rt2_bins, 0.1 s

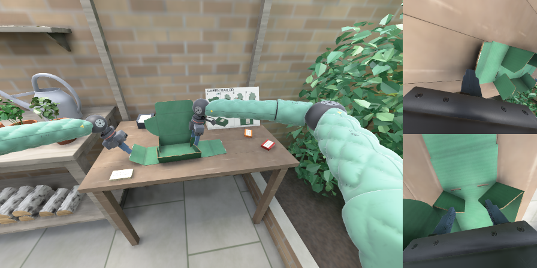R 812 -70 882, 3 18 -98, -99 -10 -5, 69. L 793 301 853, 2 -46 -89, 5 -89 46, 0. Base. Head -9 34. Camera 148 -9 1382, 81 -12 -57, -15 -99 0

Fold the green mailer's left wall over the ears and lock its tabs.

0 128 128 128 128 128 128 96 128 122 135 123 127 128 255 128 128 128 128 128
